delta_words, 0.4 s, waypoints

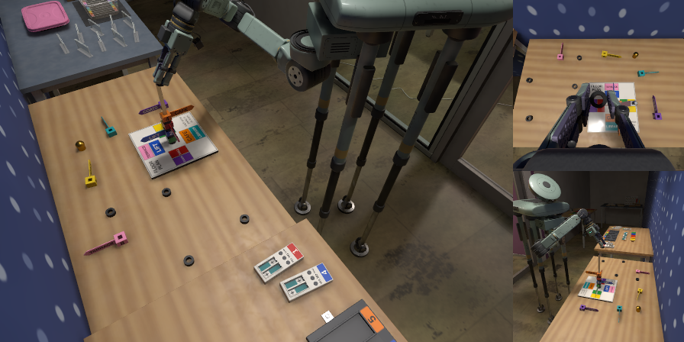R -281 594 882, -49 82 -30, -51 1 86, 28. Base. Camera 944, 0 76 65, 100 0 0

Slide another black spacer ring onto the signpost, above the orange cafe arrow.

R left 34 up 5 away 65 tipaway 0 close 10 B500500500
